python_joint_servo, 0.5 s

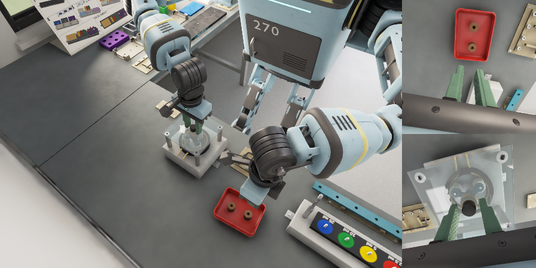R joints 117 21 -107 93 -85 75 72, 493 -70 139, 1 0 -100, -2 -100 0, 34. L joints 106 30 -86 72 86 -91 -49, 597 209 171, 0 0 -100, -100 1 0, 18. Torso joints 456. Base. Camera 872 272 781, -46 -38 -80, -60 80 -3
right.servo_j([2.041, 0.359, -1.863, 1.630, -1.484, 1.315, 1.263])
right.gripper.move(0.034)
left.servo_j([1.857, 0.526, -1.494, 1.265, 1.502, -1.591, -0.850])
left.gripper.move(0.018)
torso.move(0.456)
base.move(0.000, 0.000, 0.000)

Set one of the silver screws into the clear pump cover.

right.servo_j([2.074, 0.347, -1.832, 1.633, -1.452, 1.354, 1.213])
left.servo_j([1.858, 0.525, -1.493, 1.264, 1.503, -1.592, -0.850])
